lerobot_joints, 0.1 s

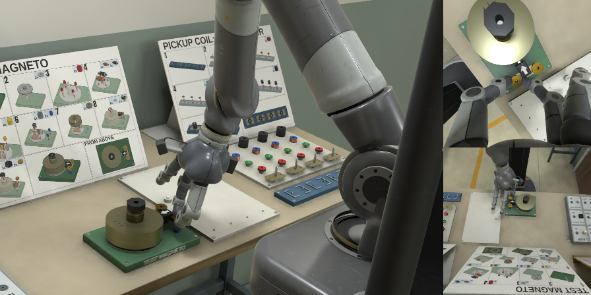R joints -21 35 -38 129 64 39 -53, 515 -43 51, 21 17 -96, 82 -57 8, 16, tips 0 -22 175, 30 113 167, 0 17 178, -30 116 165. Torso joints 788. Camera -412 871 778, 62 -68 -40, -70 -71 11
{"j1.pos": -21.2, "j2.pos": 35.2, "j3.pos": -37.8, "j4.pos": 128.9, "j5.pos": 64.4, "j6.pos": 39.1, "j7.pos": -53.4, "grip.pos": 11, "thumb_x.pos": 0.0, "thumb_y.pos": -22.1, "thumb_z.pos": 175.2, "index_x.pos": 30.3, "index_y.pos": 113.1, "index_z.pos": 166.8, "middle_x.pos": 0.0, "middle_y.pos": 17.4, "middle_z.pos": 178.1, "ring_x.pos": -30.3, "ring_y.pos": 115.7, "ring_z.pos": 164.7, "t1.pos": 788.4}

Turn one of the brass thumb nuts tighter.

{"j1.pos": -21.7, "j2.pos": 35.6, "j3.pos": -37.9, "j4.pos": 129.1, "j5.pos": 65.3, "j6.pos": 38.9, "j7.pos": -51.7, "grip.pos": 1, "thumb_x.pos": 0.0, "thumb_y.pos": 3.0, "thumb_z.pos": 163.0, "index_x.pos": 30.3, "index_y.pos": 109.0, "index_z.pos": 168.8, "middle_x.pos": 0.0, "middle_y.pos": -24.7, "middle_z.pos": 154.0, "ring_x.pos": -30.3, "ring_y.pos": 109.7, "ring_z.pos": 168.7, "t1.pos": 788.2}
